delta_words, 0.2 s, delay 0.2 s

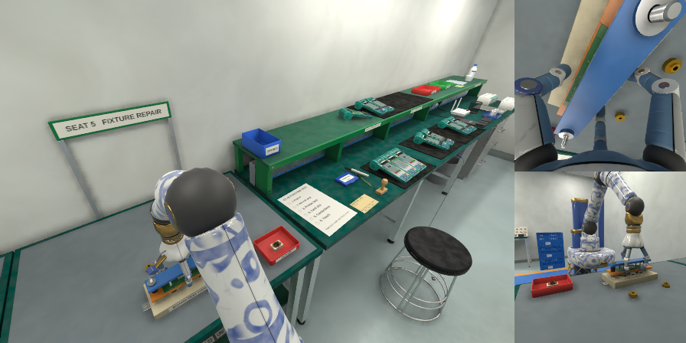R -237 662 455, 0 100 0, -59 -1 81, 82, tips 0 -55 147, 39 24 146, -40 23 146. Base. Camera 723, 0 54 84, 100 0 0

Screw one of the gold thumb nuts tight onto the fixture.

R left 1 up 47 tipaway 0 open 10t500501500i508503500m492504500 B500500500
